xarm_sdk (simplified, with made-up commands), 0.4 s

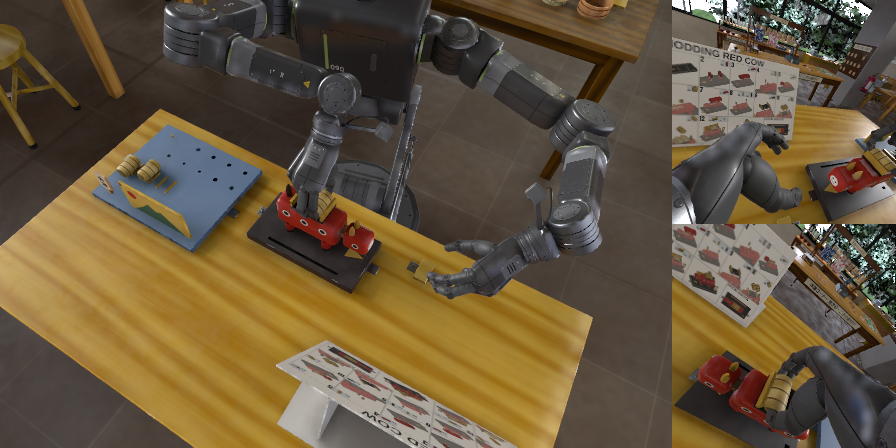R 497 44 143, -1 1 -100, 97 -24 -1, 47, tips 15 13 125, 24 75 126, 7 75 126, -10 43 56, -22 41 51. L 566 304 155, -18 -77 -61, -98 22 1, 58, tips 15 -10 124, 24 -83 125, 6 -83 125, -10 -40 66, -22 -39 60. Base. Camera 1017 228 900, -53 -15 -83, -29 96 1
right.set_servo_cartesian([496.9, 43.5, 143.4, -179.2, -0.4, 76.2])
right.set_gripper_position(419)
right.move_thumb(15.4, 12.7, 124.6)
right.move_index(23.7, 75.1, 125.6)
right.move_middle(6.6, 74.9, 126.0)
right.move_ring(-10.1, 43.2, 55.8)
right.move_little(-21.7, 41.5, 51.2)
left.set_servo_cartesian([566.3, 303.8, 154.5, 178.7, -52.8, -101.8])
left.set_gripper_position(514)
left.move_thumb(14.8, -10.1, 124.4)
left.move_index(23.6, -83.0, 125.4)
left.move_middle(6.2, -83.3, 125.0)
left.move_ring(-9.9, -40.0, 66.0)
left.move_little(-21.6, -39.5, 59.6)
base.move(0.0, 0.0, 0.0)

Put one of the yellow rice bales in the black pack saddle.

right.set_servo_cartesian([497.4, 40.7, 161.0, -179.1, -0.4, 76.2])
right.set_gripper_position(598)
right.move_thumb(15.4, 2.1, 124.5)
right.move_index(23.6, 88.7, 125.5)
right.move_middle(6.6, 88.7, 125.4)
right.move_ring(-10.1, 41.7, 59.3)
right.move_little(-21.7, 40.0, 54.7)
left.set_servo_cartesian([566.3, 303.8, 154.7, 178.8, -52.7, -101.8])
left.move_thumb(14.6, -10.7, 124.4)
left.move_index(23.6, -83.2, 125.4)
left.move_middle(6.2, -83.4, 124.9)
left.move_ring(-10.0, -40.2, 65.3)
left.move_little(-21.6, -38.8, 59.8)
